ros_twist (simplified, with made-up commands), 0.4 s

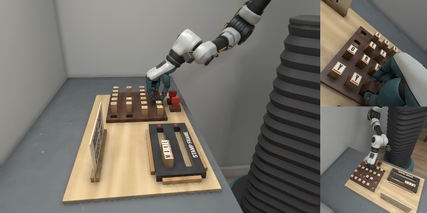R 389 -472 54, 0 0 -100, 71 -70 0, 7, tips 15 30 124, 16 61 125, 6 44 70, -10 40 62, -21 39 56. Base. Camera 968 -14 387, -71 -54 -45, -62 79 3

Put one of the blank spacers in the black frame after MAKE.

twist: {linear: {x: 0.011, y: 0.010, z: 0.104}, angular: {x: 0.00, y: 0.00, z: 0.00}}
gripper: {position: 0.000}
thumb: {thumb_x: 0.000, thumb_y: 0.000, thumb_z: 0.000}
index: {index_x: 0.000, index_y: 0.000, index_z: 0.000}
middle: {middle_x: 0.000, middle_y: 0.000, middle_z: -0.009}
ring: {ring_x: 0.000, ring_y: 0.002, ring_z: -0.008}
little: {little_x: -0.003, little_y: 0.003, little_z: -0.007}
cmd_vel: {linear: {x: 0.000, y: 0.000}, angular: {z: 0.000}}
